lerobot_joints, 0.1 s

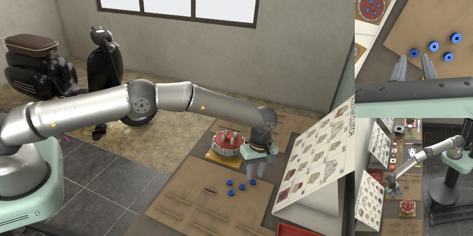R joints 11 74 -6 38 6 68 -96, 744 -167 834, 0 0 -100, -99 15 0, 28. Torso joints 542. Base. Camera 289 -691 1506, 28 78 -56, 94 -35 -3
{"j1.pos": 11.4, "j2.pos": 74.2, "j3.pos": -6.0, "j4.pos": 38.2, "j5.pos": 6.0, "j6.pos": 67.7, "j7.pos": -96.4, "grip.pos": 26, "t1.pos": 541.8, "forward.pos": 0.0, "left.pos": 0.0, "turn_left.pos": 0.0}

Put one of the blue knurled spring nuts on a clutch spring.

{"j1.pos": 11.3, "j2.pos": 74.4, "j3.pos": -5.9, "j4.pos": 38.2, "j5.pos": 5.9, "j6.pos": 67.6, "j7.pos": -96.8, "grip.pos": 26, "t1.pos": 541.8, "forward.pos": 0.0, "left.pos": 0.0, "turn_left.pos": 0.0}
